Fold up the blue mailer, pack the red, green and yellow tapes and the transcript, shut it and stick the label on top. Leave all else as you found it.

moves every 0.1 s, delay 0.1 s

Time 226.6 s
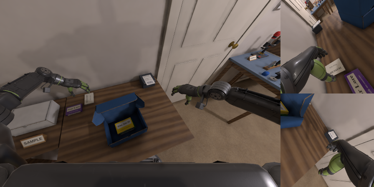C553 R564618335501599514430491571083t515498624i521596625m504596625r487596621l472597606e631556257 L396630355500600500405500467085t515503624i521403625m504403625r488403622l472402606e382563279 E500552

hold
hold
hold
hold
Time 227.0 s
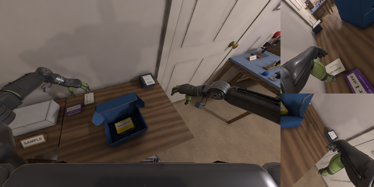C553 R564618335501599514430491571083t515498624i521596625m504596625r487596621l472597606e631556258 L396630355501600500405500467085t515503624i521403625m504403625r488403622l472402606e382563279 E500552

L504515503500501500500
L507533507500502501500
L506541506
L501538502
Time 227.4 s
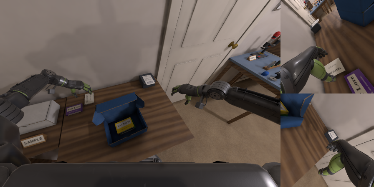C553 R564618336501599514430491571083t515498624i521596625m504596625r487596621l472597606e631556258 L398640358500600500405500469085t515503624i521403625m504403625r488403622l472402606e389569285 E500552

R500499499 L500528499
L500517498
L500513498
L500511499
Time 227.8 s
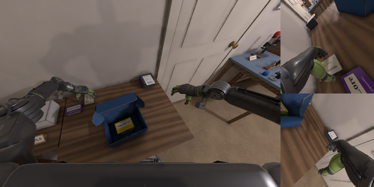C553 R564618335501599514430491571083t515498624i521596625m504596625r487596621l472597606e631556258 L398652357500600500405500469085t515503624i521403625m504403625r488403622l472402606e395575288 E500552

L501507499
hold
hold
Lt500494500i500506500m500506500r500505500l500501501
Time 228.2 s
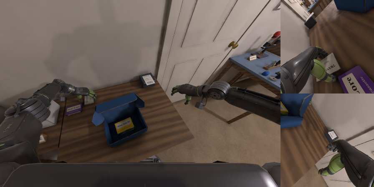C553 R564618335501599514430491571083t515498624i521596625m504596625r487596621l472597606e631556258 L398655357500600500405500469085t515503624i521403625m504403625r488403622l472402606e396576289 E500552

Lt500488500i500512500m500512500r500511500l500506503
L500498499t499488500i500511500m500512500r500511500l500508503
Lt499489500i500511500m500511500r500511500l500511502
Lt500496500i500499500m500499500r500503500l500506501
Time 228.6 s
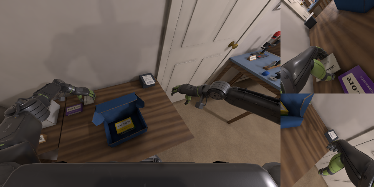C553 R564618336501599514430491571083t515498624i521596625m504596625r487596621l472597606e631556258 L398655357500600500405500469067t515495624i521413625m504413626r488413622l472408608e396576290 E500552

Lt500489500i500502500m500499499
Lt501481499i500505500m500501499
Lt500483499i500507500
Lt500482499i500510500m500507500l500503500
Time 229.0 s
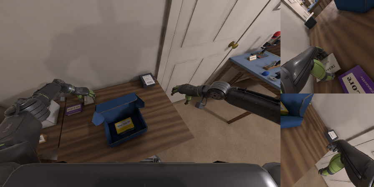C553 R564618336501599514430491571083t515498624i521596625m504596625r487596621l472597606e631556258 L398655358500600500405500469065t516492624i521413625m504412625r488413622l473416609e396576290 E500552

Li500511500
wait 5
L500499498
hold
hold
L500492498
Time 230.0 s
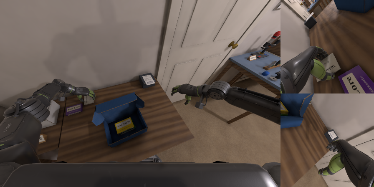C553 R564618336501599514430491571083t515498624i521596625m504596625r487596621l472597606e631556258 L398654357500600500405500469065t516493625i521413626m504413626r488414622l473417609e396576289 E500552

L501483498
L500470499t501484498i500509499m500506499r500502500l500502500
L501457499t501483498i500511499m500507499l500504500e478476488
L501449499r500502499e479472488
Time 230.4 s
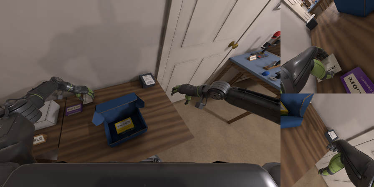C553 R564618335501599514430491571083t515498624i521596625m504596625r487596621l472597606e631556258 L398648357500600500405499469057t515488625i521416626m504415625r488415622l473417609e391572286 E500552

L501454498e485477491
L501471499500500499500
L501490499
hold
